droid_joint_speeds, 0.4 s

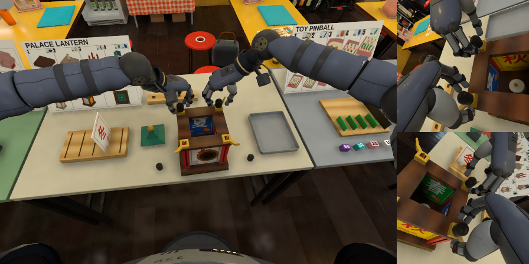R joints 80 33 -88 80 110 -60 -52, 560 -71 217, 0 -1 -100, 0 100 -1, 36, tips 15 21 124, 24 73 125, 6 72 125, -10 41 62, -22 40 55. L joints 79 39 -90 104 64 -52 26, 541 59 219, 0 1 -100, -70 72 1, 36, tips 15 -21 124, 24 -72 125, 6 -72 125, -10 -41 62, -22 -40 56. Torso joints 794. Base. Head 0 56. Camera 121 0 693, 56 0 -83, 0 -100 0

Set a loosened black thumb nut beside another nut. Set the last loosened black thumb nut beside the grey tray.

[0.25, 0.21, -0.43, 0.64, -1.09, 0.67, 2.20, 0.61, 0.000, 0.000, 0.000, 0.000, 0.000, 0.000, 0.000, 0.000, 0.000, 0.000, 0.000, 0.002, -0.002, 0.000, 0.002, -0.06, -0.11, 0.15, -0.55, 1.35, -0.12, -2.28, 0.62, 0.000, 0.000, 0.000, 0.000, 0.000, 0.000, 0.000, 0.000, 0.000, 0.000, 0.000, 0.005, 0.001, 0.002, 0.005, 0.004, 0.000, 0.000, 0.000, 0.00, 0.00]
